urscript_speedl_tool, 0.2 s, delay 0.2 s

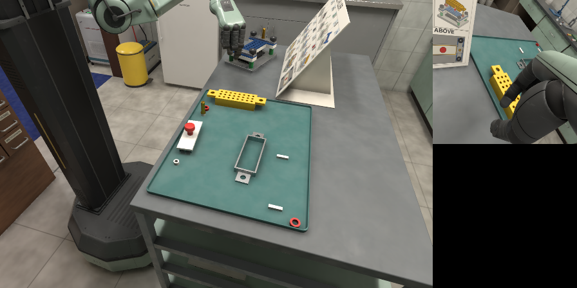R 60 369 859, 3 100 -3, 38 -4 -93, 11, tips 20 35 149, 21 78 150, 8 53 89, -13 49 79. Camera 1370, 1 68 74, 100 -1 0

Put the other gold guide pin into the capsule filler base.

speedl(in_tool([-0.177, 0.163, 0.028, 0.03, -0.02, 0.21]), a=5)
rq_move(231)
set_thumb([0.000, 0.000, 0.000])
set_index([0.000, 0.000, 0.000])
set_middle([0.000, 0.000, 0.000])
set_ring([0.000, 0.000, 0.000])
